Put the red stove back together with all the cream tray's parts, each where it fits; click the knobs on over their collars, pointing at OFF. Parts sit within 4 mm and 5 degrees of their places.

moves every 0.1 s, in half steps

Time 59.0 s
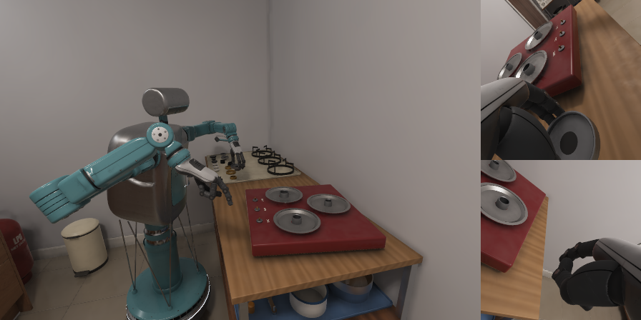C516 R470574394500600500597500476000t532578595i529610621m505540564e385556375 L489599553499600501450499587069t515496625i521412626m504412626e443554637

L567488413499490499500
L566492414499490499500
L567492413499492499500
L568494415499492499500
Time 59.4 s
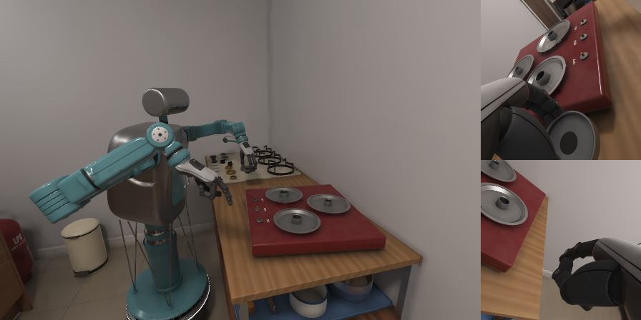C516 R470574394500600500597500476000t532578595i529610621m505540564e385556375 L503596534499600500445500583069t515496625i521412626m504412626e463553621

L568496415500492500500
L568498415501492499500e559490410
L568498415500492497500e550490406
L568500415500490497500e542494406
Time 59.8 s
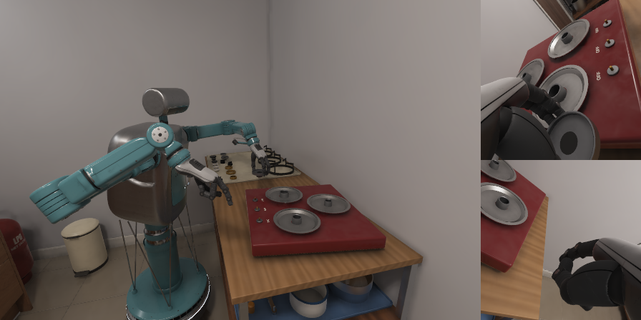C516 R470574394500600500597500476000t532578595i529610621m505540564e385556375 L518596515499600501440499580069t515496625i521412626m504412626e476551602

L568502415499490499500
L568504415499492499500
L570506416500492497500
L567506422500492497500
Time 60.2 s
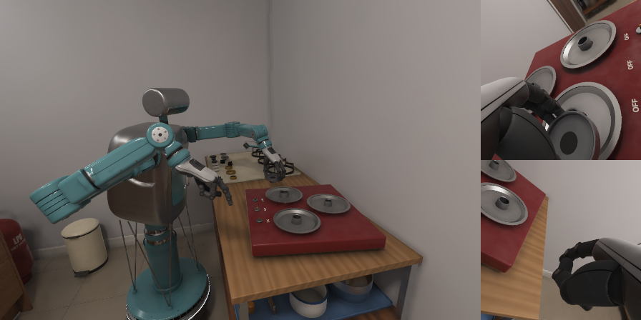C516 R470574394500600500597500476000t532578595i529610621m505540564e385557375 L532596496499600500435499576069t515496625i521412626m504412626e483552579

L553508436500494497500
L541508456500496497500
L524504479
L510502496
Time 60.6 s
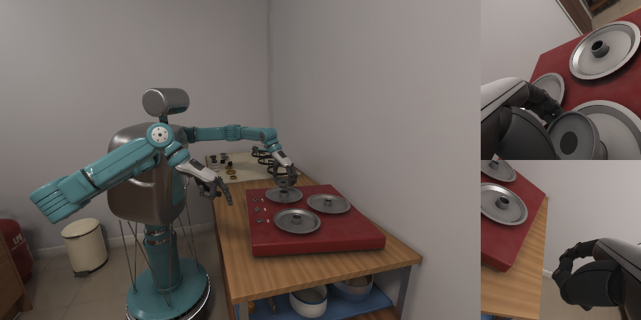C516 R470574394500600500597500476000t532578595i529610621m505540564e385557375 L540597485499600500433499574069t515496625i521412626m504412626e484553563

hold
L501500504500498500500
hold
hold
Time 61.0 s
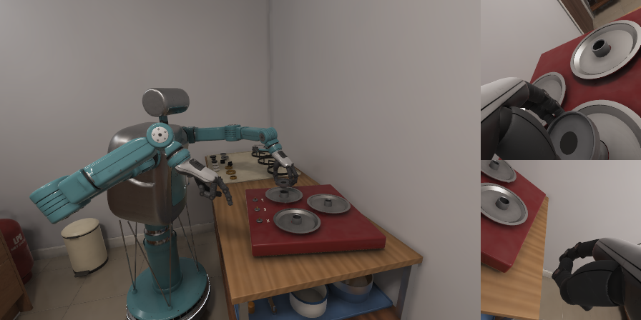C516 R470574394500600500597500476000t532578595i529610621m505540564e385557375 L541598486500600500432500574069t515496625i521412626m504412626e484553563

L503516500
L501534499
L501536499
L500528500e500508500
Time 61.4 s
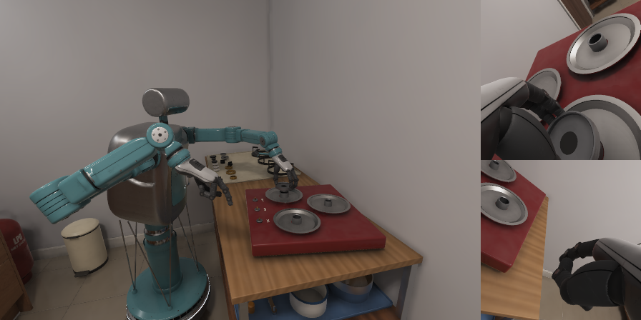C516 R470574394500600500597500476000t532578595i529610621m505540564e385557375 L541603486500600500432500574069t515496625i521412626m504412626e484556563

L500522500
L500520500
L500514500
hold
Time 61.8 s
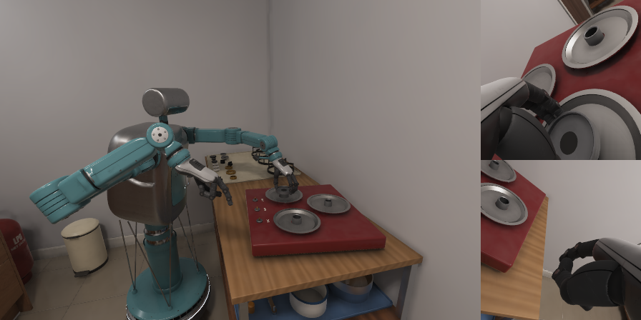C516 R470574394500600500597500476000t532578595i529610621m505540564e385557375 L541607486500600500432500574069t515496625i521412626m504412626e483558563

hold
hold
L500502500t500492500i500505500m500503499
L499504499t501500500i500501500m500501500
Lt500501500i500499500m500499500
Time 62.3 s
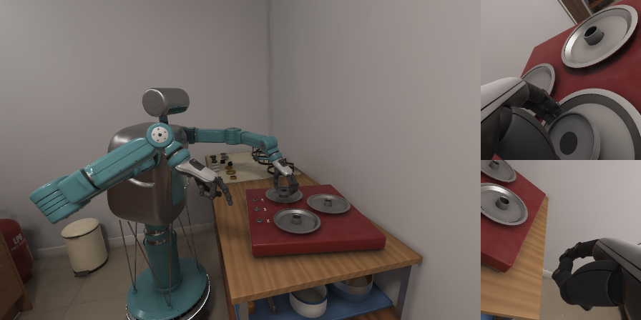C516 R470574394500600500597500476000t532578595i529610621m505540564e385557375 L541608485500600500432500574072t515498625i522411626m504411625e483558562

Lt500501500i500498500m500498500
Lt500501500i500498500m500497500
L499496501t500502500i500497500m500497500
L497472505t500504500i500496500m500496500
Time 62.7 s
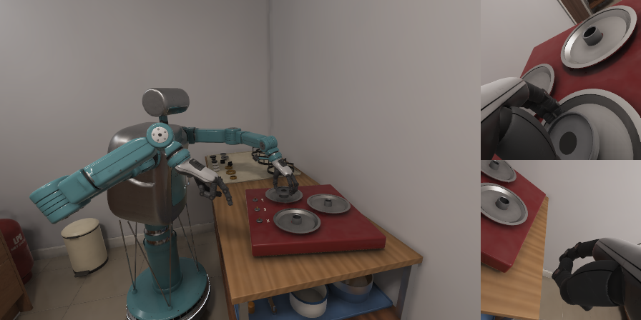C516 R470574394500600500597500476000t532578595i529610621m505540564e385557375 L541607486500600500432500574077t515500625i522408626m504408625e483558563

L492450515t500503500i500496500m500495500
L476450545500496500500i500497500
L462464574500494500500e499472598
L454480592500494500500e489478614
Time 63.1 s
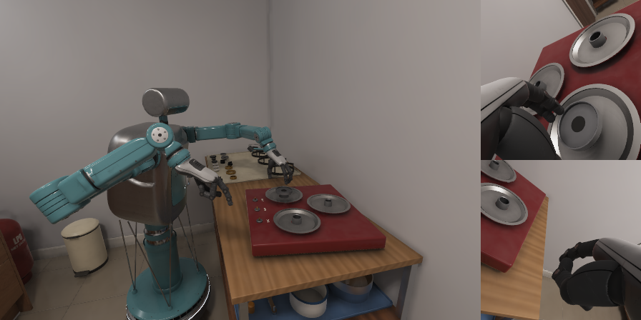C516 R470574394500600500597500476000t532578595i529610621m505540564e385557375 L535598497501600500430501572083t515502625i522404626m504404625e484552575

L451492595501494501500
L451502595501492501500
L451508595500492503500
L449512596500494503500
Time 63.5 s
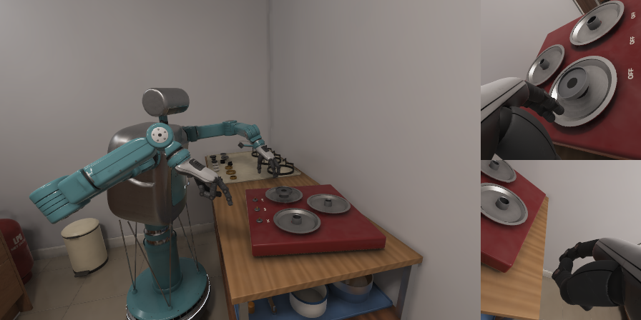C516 R470574394500600500597500476000t532578595i529610621m505540564e385557375 L524598517500600500427500568083t515502625i522404626m504404625e478551598

L449512596501494501500e452502597
L451514595501492501500e445500592
L451516595501492501500e439504587
L451518595501494501500e432508583
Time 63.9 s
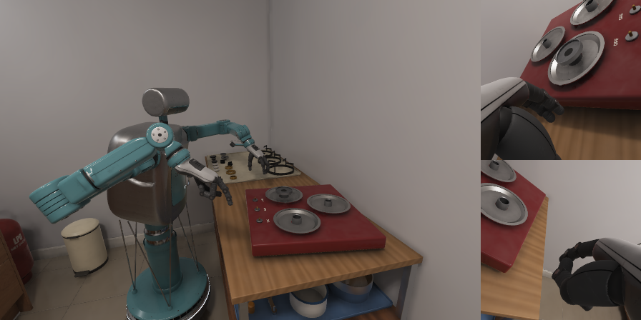C516 R470574394500600500597500476000t532578595i529610621m505540564e385556375 L513601537501600500423501564083t515502625i522404626m504404625e466552618

L451518595501494501500
L451518595500492503500
L451520595500492503500
L452520594500494500500
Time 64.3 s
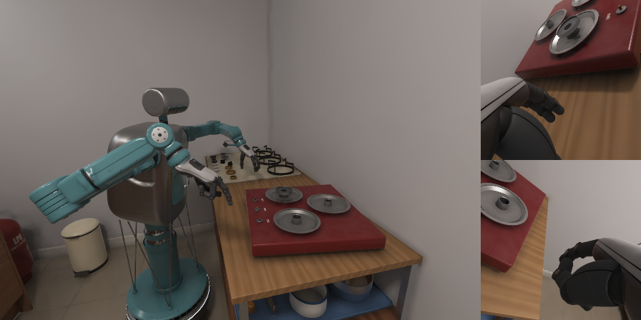C516 R470574394500600500597500476000t532578595i529610621m505540564e385556375 L502605558500600500420500560083t515502625i522404626m504404625e448555634

L452520594500494500500
L451520592501492501500
L451520592501492501500
L452520594501494501500
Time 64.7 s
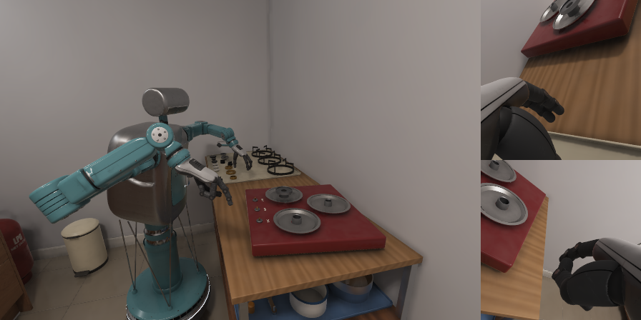C516 R470574394500600500597500476000t532578595i529610621m505540564e385556375 L492609578501600500417501555083t515502625i522404626m504404625e425555643

L452520594501494501500
L452520594500494500500e392502505
L451522592500492500500e393502497
L452520591500492500500
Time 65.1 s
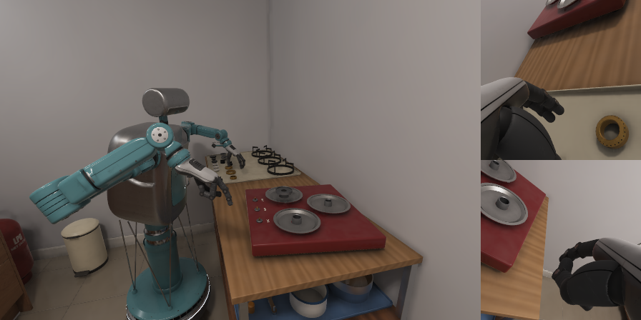C516 R470574394500600500597500476000t532578595i529610621m505540564e385557375 L481614598501600500414501551083t515502625i522404626m504404625e400555645

L454520587501494501500
L464514570501494501500
L475510550
L487506528
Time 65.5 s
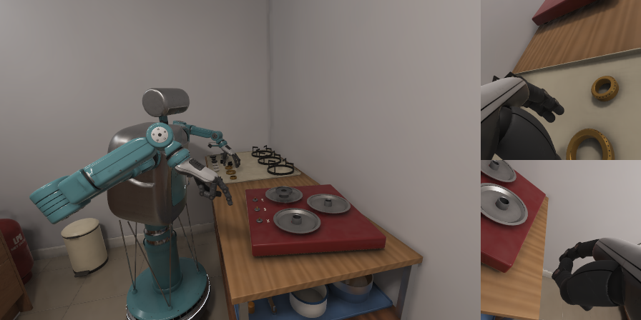C516 R470574394500600500597500476000t532578595i529610621m505540564e385557375 L474616611501600500412500548083t515502625i522404626m504404625e386553642

hold
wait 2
L500500500
L500502500t500498500i499502500m500502500
L500518500499500501500i499501500m500501500
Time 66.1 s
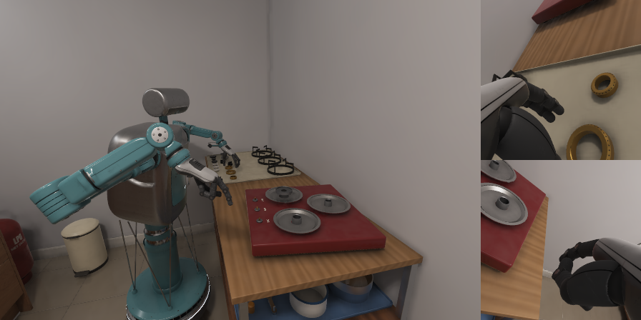C516 R470574394500600500597500476000t532578595i529610621m505540564e385557375 L473617611500600500412500548083t515502625i521405626m504404625e385553641

L500534500t500493501i500504501m500502500
L499536499t501500500i500499500m501500500e505506503
L499532499t500495500i500503500m500502500e507510502
L500526500t500501499i500499499
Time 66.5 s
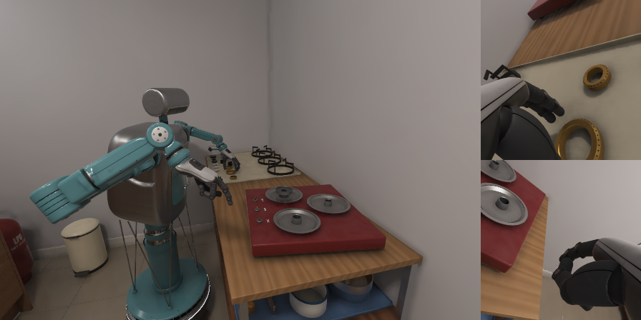C516 R470574394500600500597500476000t532578595i529610621m505540564e385557375 L473624611500600500412500548077t515498625i521407626m504405625e387554642

L500524500t500499500
L500514500t500492500i500505500m500504499
Lt500501500i500501500m500501500
hold
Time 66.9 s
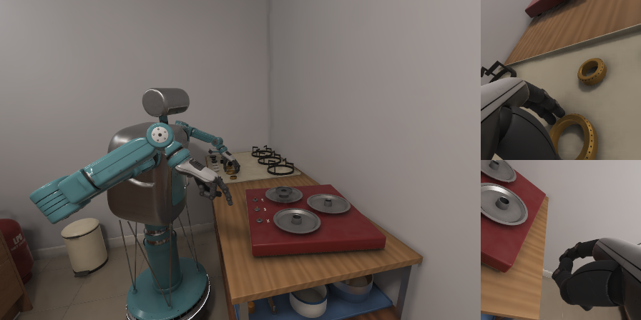C516 R470574394500600500597500476000t532578595i529610621m505540564e385557375 L473627611500600500412500548069t515494625i521410626m504409625e388554642

hold
Lt500497500i500505500m500505500
Lt500496500i500505500m500505500
Li500505500m500505500
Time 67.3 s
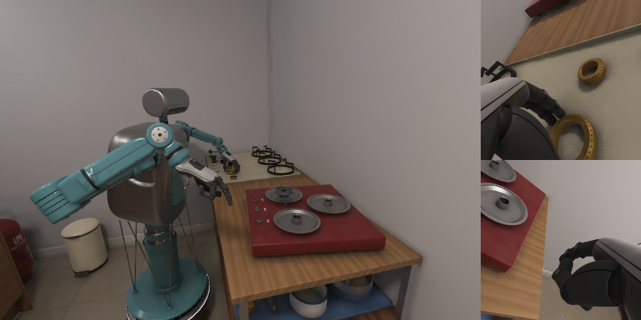C516 R470574394500600500597500476000t532578595i529610621m505540564e385557375 L473627611500600500412500548068t515495625i521412625m504411625e388554642

Lt500497500i500505500m500505500
Lt500497500i501500500m500505500
Lt500501500i500499500m500505500
Lt500496500i500503500m500501500
Lt500490500i499508500m500502499
Lt501484499i499510500m500504499
hold
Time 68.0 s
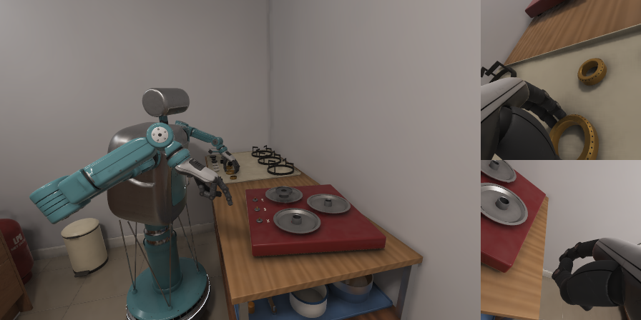C516 R470574394500600500597500476000t532578595i529610621m505540564e385557375 L473627611500600500412500548062t515493625i521415625m504415625e388554642

L501484499t500485499i500510499m500506499
L505458493
L513436475
L525428450
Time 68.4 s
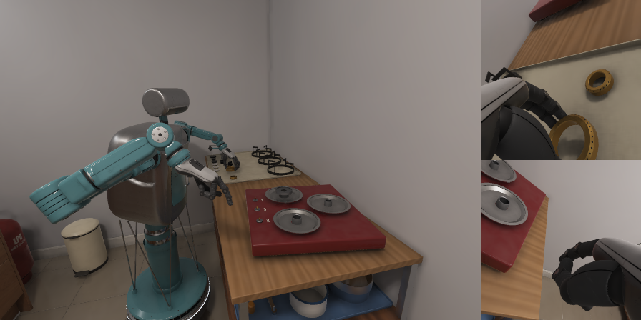C516 R470574394500600500597500476000t532578595i529610621m505540564e385557375 L474619609500600500412500548062t515492625i521415625m504415625e388553642

L536434430
L544446417500498500500
L547456412
L548462409
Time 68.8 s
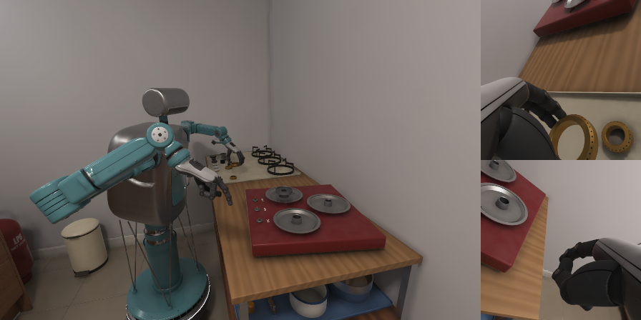C516 R470574394500600500597500476000t532578595i529610621m505540564e385557375 L484607592500600500412500547062t515492624i521415625m504415625e403554645

L549468408
L549472405
L549474405
L549476405e620494463
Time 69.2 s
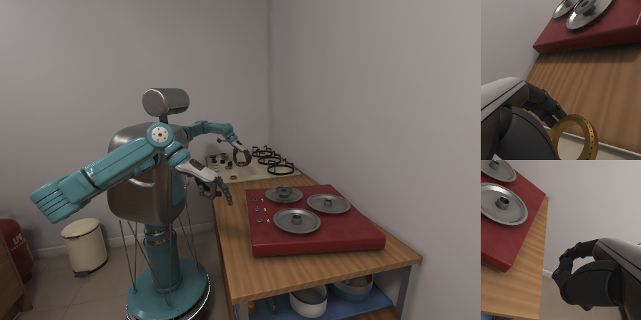C516 R470574394500600500597500476000t532578595i529610621m505540564e385557375 L494601572500600500412500547062t515492624i521415625m504415625e429555642

L551480404e616488453
L551482404e611486441
L549484405
L549484405499500499500
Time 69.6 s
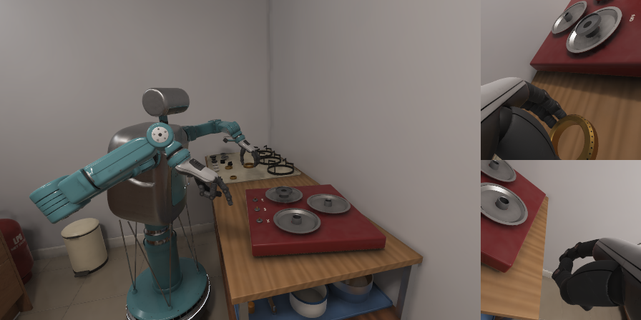C516 R470574394500600500597500476000t532578595i529610621m505540564e385556375 L505597552499600500412499547062t515492624i521415625m504415625e453552630

L549488405
L551488404
L551490404e569490412
L551492404e559488410
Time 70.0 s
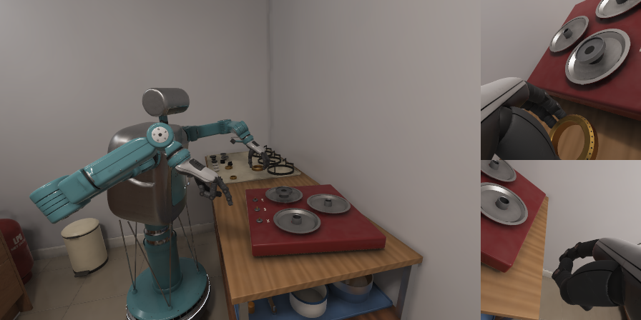C516 R470574394500600500597500476000t532578595i529610621m505540564e385557375 L517595531499600500412500547062t515492624i521415625m504415625e471551612

L549494405
L549494405
L551496404499498499500
L552498402
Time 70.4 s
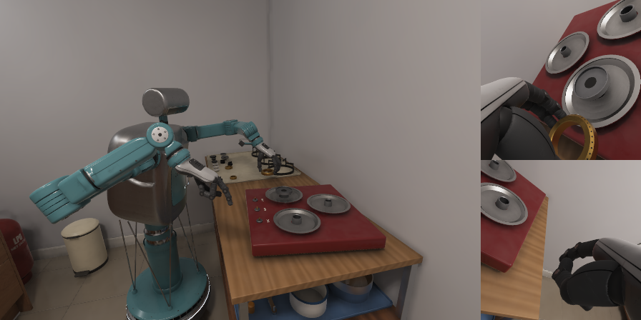C516 R470574394500600500597500476000t532578595i529610621m505540564e385557375 L528594510499600500412499547062t515492624i521415625m504415625e481550591

L551502404e520498393
L549504408e512498393
L544504420e504502402
L533506438
